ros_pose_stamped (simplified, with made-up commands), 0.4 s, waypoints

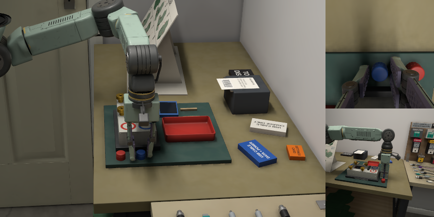R 461 -478 36, 0 0 -100, -91 41 0, 31. Camera -84 -1502 767, 45 76 -47, 87 -50 2
pose: {position: {x: 0.4615, y: -0.4779, z: 0.0357}, orientation: {x: 0.544, y: -0.839, z: -0.001, w: 0.002}}
gripper: {position: 0.0305}

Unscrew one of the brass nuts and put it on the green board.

pose: {position: {x: 0.4614, y: -0.4780, z: 0.0487}, orientation: {x: 0.525, y: -0.851, z: -0.001, w: 0.002}}
gripper: {position: 0.0329}
